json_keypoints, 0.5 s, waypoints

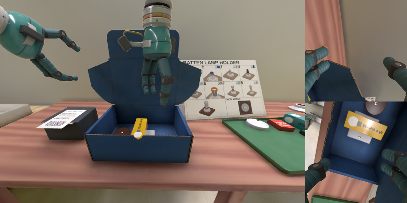R 465 4 170, 1 1 -100, 92 40 1, 77, tips 0 -48 146, 12 46 147, -12 46 147. L 547 277 248, 86 -15 -48, 47 -8 88, 84, tips 0 51 146, 12 -50 147, -12 -50 147. Base. Head 2 22. Camera 201 3 254, 93 3 -38, 4 -100 0
{"right": {"points": [464.0, 3.6, 290.2, 419.9, -14.9, 169.8, 509.3, 23.7, 170.5], "thumb": [0.0, -48.1, 145.6], "index": [11.5, 46.4, 146.7], "middle": [-11.5, 46.3, 146.9]}, "left": {"points": [443.4, 295.3, 305.9, 571.8, 273.2, 294.0, 522.6, 281.3, 202.8], "thumb": [0.0, 51.2, 145.7], "index": [11.5, -49.9, 147.1], "middle": [-11.5, -49.9, 147.1]}, "base": [0.0, 0.0, 0.000], "head": [0.036, 0.386]}

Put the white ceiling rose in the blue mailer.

{"right": {"points": [485.9, -169.5, 275.9, 460.0, -210.4, 155.7, 513.3, -128.7, 156.0], "thumb": [0.0, -48.5, 145.6], "index": [11.5, 46.9, 146.6], "middle": [-11.5, 46.7, 146.9]}, "left": {"points": [443.2, 295.6, 306.9, 571.6, 273.6, 295.4, 522.5, 281.7, 203.8], "thumb": [0.0, 51.3, 145.6], "index": [11.5, -50.2, 147.0], "middle": [-11.5, -50.2, 147.0]}, "base": [-0.1, 0.0, 0.000]}
